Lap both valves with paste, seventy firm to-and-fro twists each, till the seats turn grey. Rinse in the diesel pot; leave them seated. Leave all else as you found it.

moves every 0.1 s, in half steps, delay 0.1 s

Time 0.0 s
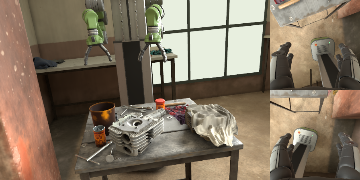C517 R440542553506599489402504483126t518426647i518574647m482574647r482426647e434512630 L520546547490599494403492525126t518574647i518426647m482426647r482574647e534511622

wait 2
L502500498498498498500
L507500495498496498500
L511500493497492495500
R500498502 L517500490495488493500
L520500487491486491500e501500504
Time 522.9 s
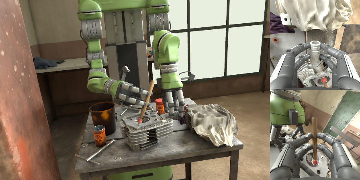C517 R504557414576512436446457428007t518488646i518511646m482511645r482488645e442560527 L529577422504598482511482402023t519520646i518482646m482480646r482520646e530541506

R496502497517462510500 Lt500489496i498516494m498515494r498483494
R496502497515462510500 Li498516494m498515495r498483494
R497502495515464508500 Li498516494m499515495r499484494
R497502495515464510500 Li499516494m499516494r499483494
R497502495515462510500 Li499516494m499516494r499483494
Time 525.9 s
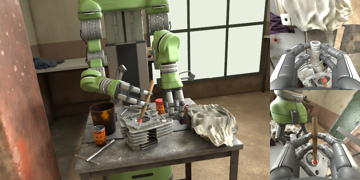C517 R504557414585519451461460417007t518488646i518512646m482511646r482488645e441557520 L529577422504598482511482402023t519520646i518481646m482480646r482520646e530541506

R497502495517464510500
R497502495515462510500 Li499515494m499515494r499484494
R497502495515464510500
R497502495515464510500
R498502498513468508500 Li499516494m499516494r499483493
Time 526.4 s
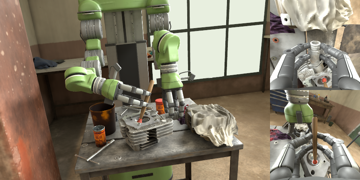C517 R504557413594531485494471404007t518488646i518511646m482511645r482488645e440543500 L529577422504598482511482402023t519520646i518481646m482480646r482520646e530541506

R498504502504494503500
R499504506492520499500
R499506510485532494500
R499506508485536492500 Lt500488496i499517494m499516494r499483494
R501506506485538492500
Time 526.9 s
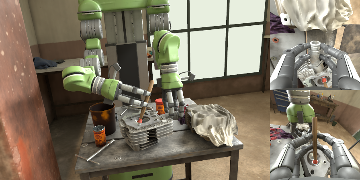C517 R504557413594532487497472404007t518488646i518511646m482511645r482488645e440544501 L529577422504598482511482402023t519520646i518482646m482480646r482520646e530541506

R501506506485536492500
R501506506485536492500
R501506506485538492500
R501506506485538492500
R501506506485536492500
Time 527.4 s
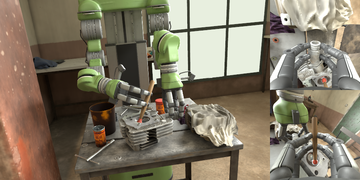C517 R504557414584519450460460417007t518488646i518511646m482511645r482488645e441557521 L529577422504598483511482402023t519520646i518482646m482480646r482520646e530540506

R501506504485536492500
R503506505485538492500 Li499516494m499516495r499483494
R503506505485538492500
R501506504485534492500
R499506504491522495500
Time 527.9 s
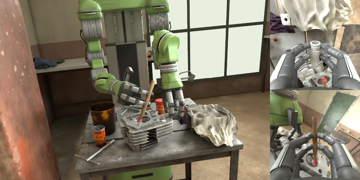C517 R504557414564505423433455441007t518488646i518511646m482511645r482488645e443563536 L529577422504598482511482402023t519520646i518482646m482480646r482520646e530540506

R499504504496510497500
hold
hold
R498504500506486503500 Li499515494m499515494r499484494
R496502497513470508500
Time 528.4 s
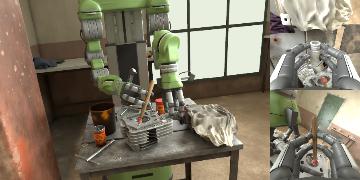C517 R504557414556500417426455450007t518488646i518511646m482511645r482488645e443564539 L529577422504598483511482402023t519520646i518481646m482480646r482520646e530540506

R494502497515464510500
R494502497515464508500
R494502497515464508500
R494502497515462510500 Li499516494m499516494r499483494
R494502497517462510500
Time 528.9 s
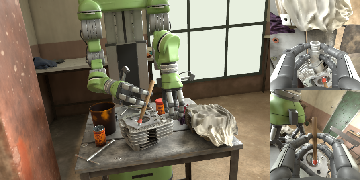C517 R504557414578513438448458426007t518488646i518511646m482511645r482488645e442561527 L529577422504598482511482402023t519520646i518481646m482480646r482520646e530541506

R496502497517464510500
R496502497515464510500
R497502495515464510500
R497502495515464510500
R497502495515462510500
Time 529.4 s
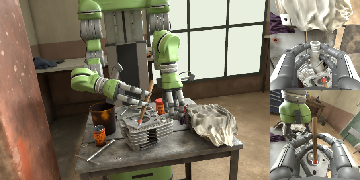C517 R504557414592527470480466408007t518488646i518511646m482511645r482488645e440550509 L529577422504598482511482402023t519520646i518481646m482480646r482520646e530541506

R497502495515462510500
R496502497513468508500
R498504502504494503500
R499504506492522499500
R499506510487534494500
